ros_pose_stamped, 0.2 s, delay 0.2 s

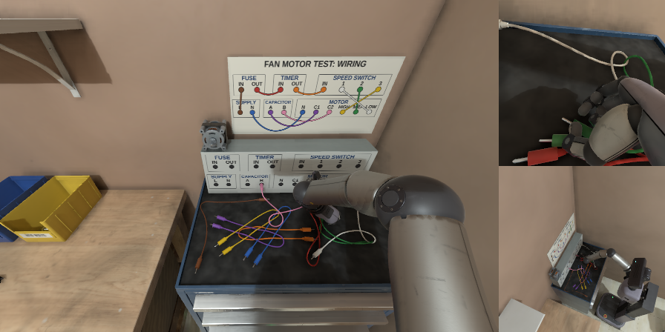R 594 -222 976, 55 -10 -83, -45 -87 -19, 4, tips 15 27 90, 15 52 92, 6 36 62, -8 34 55. Base. Head 6 38. Camera 137 7 1530, 78 8 -61, 10 -100 0
pose: {position: {x: 0.5941, y: -0.2224, z: 0.9757}, orientation: {x: -0.924, y: 0.250, z: -0.288, w: 0.026}}
gripper: {position: 0.0045}
thumb: {thumb_x: 0.0145, thumb_y: 0.0273, thumb_z: 0.0902}
index: {index_x: 0.0150, index_y: 0.0524, index_z: 0.0917}
middle: {middle_x: 0.0056, middle_y: 0.0363, middle_z: 0.0620}
ring: {ring_x: -0.0084, ring_y: 0.0337, ring_z: 0.0550}
base: {forward: 0.0000, left: 0.0000, turn_left: 0.000}
head: {pan: 0.099, tilt: 0.661}

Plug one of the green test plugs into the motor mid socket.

pose: {position: {x: 0.5948, y: -0.2225, z: 0.9640}, orientation: {x: -0.924, y: 0.248, z: -0.289, w: 0.031}}
thumb: {thumb_x: 0.0148, thumb_y: 0.0273, thumb_z: 0.0900}
index: {index_x: 0.0149, index_y: 0.0527, index_z: 0.0917}
middle: {middle_x: 0.0056, middle_y: 0.0371, middle_z: 0.0620}
ring: {ring_x: -0.0082, ring_y: 0.0337, ring_z: 0.0554}
head: {pan: 0.098, tilt: 0.661}
